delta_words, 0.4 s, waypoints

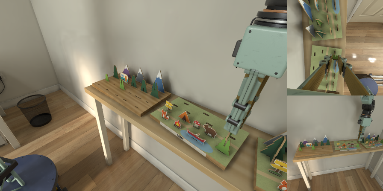R 252 274 295, -1 100 1, -76 0 -65, 24. Camera 1184, 0 54 84, 100 0 0

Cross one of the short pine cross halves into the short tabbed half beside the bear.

R right 1 down 21 away 1 tipaway 0 close 24
